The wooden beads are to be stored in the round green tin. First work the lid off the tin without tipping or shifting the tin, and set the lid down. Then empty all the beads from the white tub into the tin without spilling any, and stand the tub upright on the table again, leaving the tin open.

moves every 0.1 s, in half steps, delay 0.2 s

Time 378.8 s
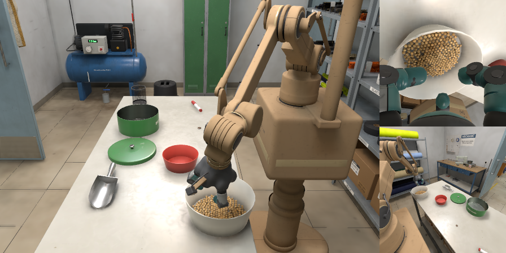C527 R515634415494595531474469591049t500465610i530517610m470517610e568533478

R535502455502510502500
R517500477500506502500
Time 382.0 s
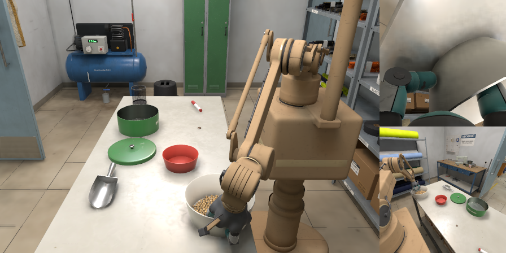C527 R523657406495594534485466593022t500479610i519511611m481511611e570554468

hold
Ri497498498m504498498
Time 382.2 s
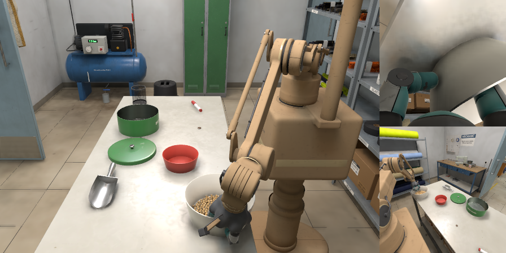C527 R523657406495594534485466593016t500481610i516509612m484509613e570554468

Ri496498498m504498498
hold
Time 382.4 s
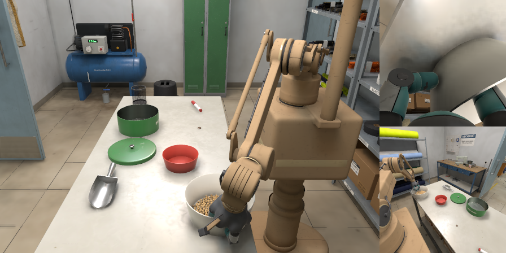C527 R523657406495594534485466593011t500481610i513507612m488507612e570554468

Ri497498498m504498498
Ri497498498m504498498
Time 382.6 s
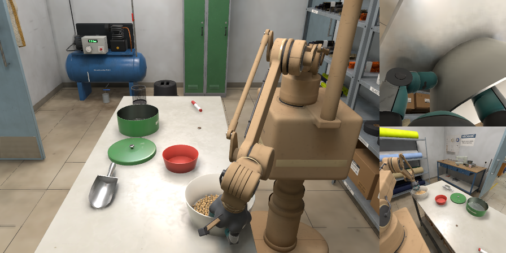C527 R523657406495594534485466593009t500480610i511506611m489506611e570554468

Ri496498498m503498498
Rt500503498i497498497m503498496
Rt500508494i491495490m509495489
Rt500503500i497498498m503499498
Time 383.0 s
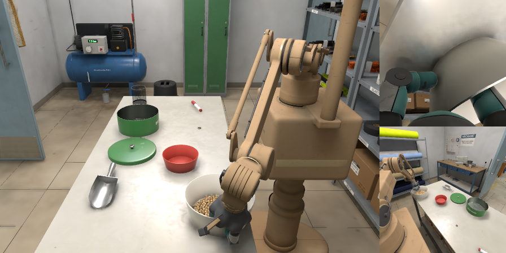C527 R523657406495594534485466593007t500480610i510506610m491505610e570554468

Rt500502499i496498496m504498496
Rt500505496i491495490m509495490
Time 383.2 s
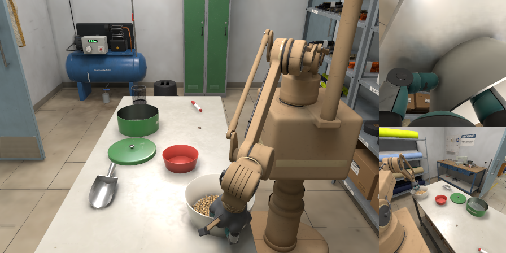C527 R523657406495594534485466593004t500482609i509505609m492505609e570554468

Rt500509491i487492482m513492482
Rt500509491
R502492502t500509492i486492482m514492482
R502478502
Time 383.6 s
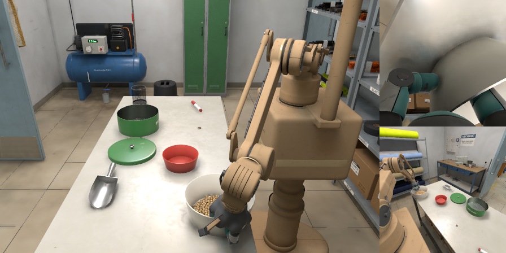C527 R523657406495594534485466593002t500483608i508505609m492504609e570554468

R500462500
R500448500
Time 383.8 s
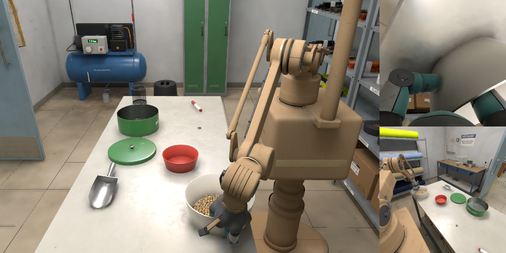C527 R523656406495594534485466593002t500484607i508505609m493504608e570554468

R500446500
R502452502
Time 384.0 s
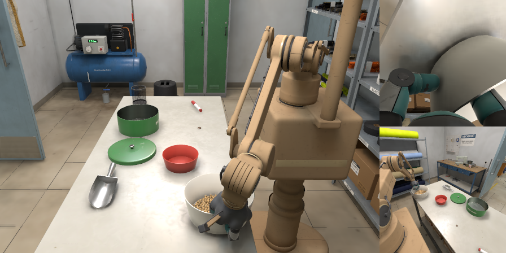C527 R523653406495594534485466593001t500484607i508504609m493504609e571551469

R500466500
R500484500
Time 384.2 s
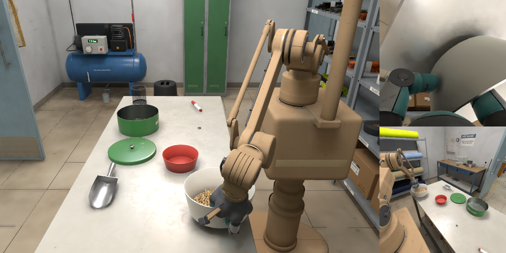C527 R523647406495594533485466593001t500484607i508504609m493504609e571547470

hold
hold
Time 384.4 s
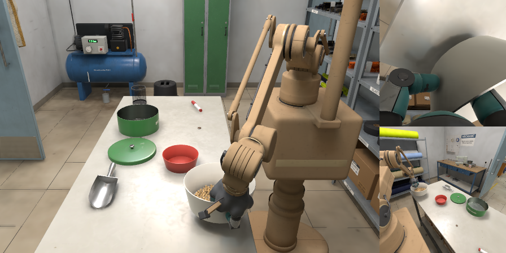C527 R523643406495594533485466593001t500484607i508504609m493504609e572544470

R490484516
R476472534504502501500
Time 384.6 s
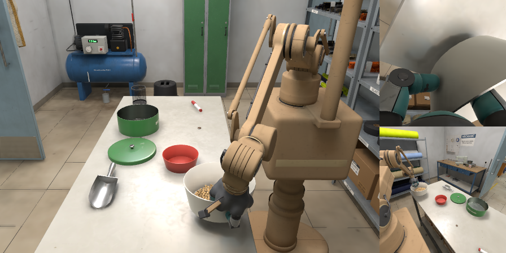C527 R523643406495594533485466593001t500484607i508504609m493504609e572544470

R461460553
R451452565504502501500
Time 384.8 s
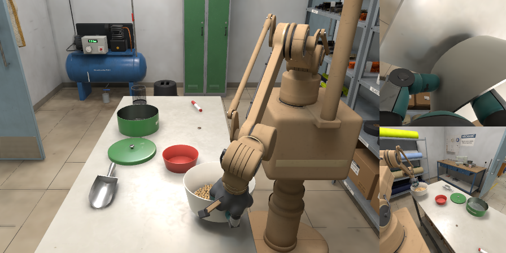C527 R522642407495594533485466593001t500484607i508504609m493504609e571543471

R442452575504504501500
R438456582504504501500
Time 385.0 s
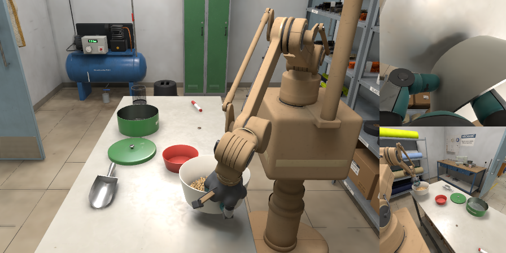C527 R519640411495594534485466593001t500484607i508504609m493504609e570539474

R436468586504504501500
R435478590504504501500
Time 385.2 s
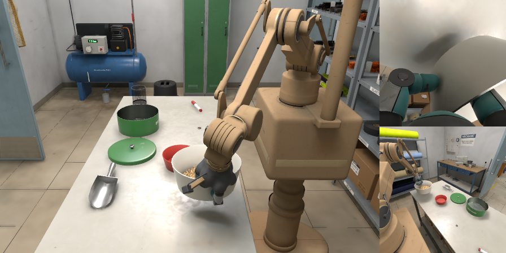C527 R512633420495594535487465593001t500484607i508504609m493504609e567533479

R435490590504504501500
R433494589502504500500
